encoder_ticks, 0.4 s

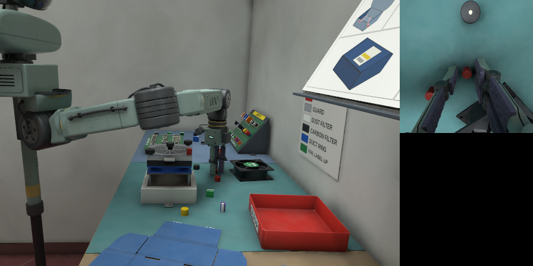R joints 32 104 -90 98 -77 88 -80, 722 155 20, 0 0 -100, 57 82 0, 28. Torso joints 567. Base. Camera 592 -880 366, 7 98 -21, 100 -6 3
2415,3227,1022,3161,1175,3051,1141,28,567,0,0,2048

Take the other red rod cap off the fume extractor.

2415,3230,1027,3160,1179,3055,1140,34,567,0,0,2048
